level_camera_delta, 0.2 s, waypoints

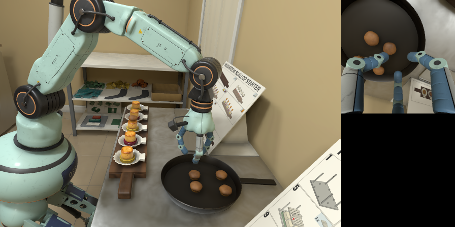R 99 387 563, -1 100 1, -3 -1 100, 42, tips 0 -29 147, 25 15 147, -25 14 146. Base. Camera 466, 3 42 91, 100 -7 0

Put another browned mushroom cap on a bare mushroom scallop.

R539510463499498499501t500501500i499499500m500500500 B500500500
